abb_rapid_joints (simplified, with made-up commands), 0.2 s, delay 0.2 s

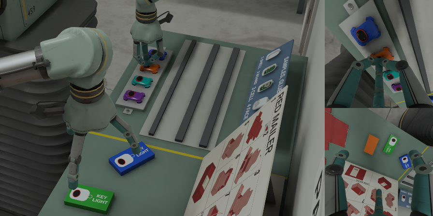R joints 113 64 -99 96 -123 125 79, 464 -411 220, 0 0 -100, 0 100 0, 142, tips 0 -82 147, 71 41 147, -71 41 147. L joints 81 40 -95 134 -137 105 66, 346 147 24, 1 0 -100, 100 7 1, 0, tips 0 7 145, 5 -2 144, -5 -2 144. Torso joints 301. Camera 821 -1009 946, -26 70 -66, 93 36 2
T_ROB_R: MoveAbsJ [112.7,63.6,-98.9,95.8,-122.7,125.1,78.6], v10, fine, tool0;
T_ROB_R: g_MoveTo 142.1;
T_ROB_R: Set_thumb [0.0,-81.8,146.7];
T_ROB_R: Set_index [70.7,40.8,146.7];
T_ROB_R: Set_middle [-70.7,40.8,146.7];
T_ROB_L: MoveAbsJ [80.6,39.9,-95.1,134.0,-137.0,105.2,65.8], v10, fine, tool0;
T_ROB_L: g_MoveTo 0.0;
T_ROB_L: Set_thumb [0.0,6.7,144.6];
T_ROB_L: Set_index [5.0,-1.9,144.1];
T_ROB_L: Set_middle [-4.7,-1.9,144.1];
Set_torso [301.1];

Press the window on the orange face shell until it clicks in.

T_ROB_R: MoveAbsJ [112.9,63.6,-99.0,95.8,-122.7,125.2,78.6], v10, fine, tool0;
T_ROB_L: MoveAbsJ [80.9,40.0,-94.8,134.2,-136.0,105.5,65.5], v20, fine, tool0;
T_ROB_L: g_MoveTo 45.9;
T_ROB_L: Set_thumb [0.0,-22.5,122.7];
T_ROB_L: Set_index [-30.1,18.0,110.3];
T_ROB_L: Set_middle [30.3,18.0,110.3];
